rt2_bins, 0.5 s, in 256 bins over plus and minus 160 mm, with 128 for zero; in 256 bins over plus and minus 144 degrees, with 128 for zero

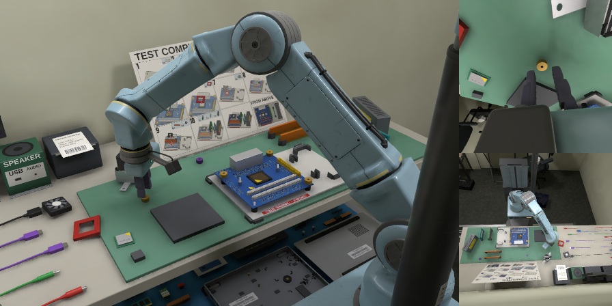R 557 282 45, 0 0 -100, 69 -73 0, 25. Base. Camera -257 564 625, 73 -46 -50, -55 -84 -2

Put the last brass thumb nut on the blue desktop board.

0 129 127 116 128 128 128 167 128 128 128
